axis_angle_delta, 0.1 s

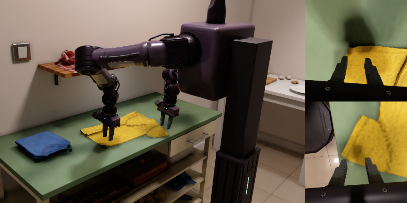R 372 -124 833, 12 3 -99, 99 -1 12, 36. L 472 187 833, 12 -2 -99, 99 0 12, 33. Base. Camera -581 1054 1492, 63 -70 -33, -74 -68 4

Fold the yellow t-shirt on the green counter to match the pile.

right position: -1.3 0.3 -0.1; rotation: -0.82 0.57 -0.03 1.5; gripper: 3.7
left position: -0.9 0.0 -0.1; rotation: 0.53 0.85 0.03 1.4
base: 0.0 0.0 0.0
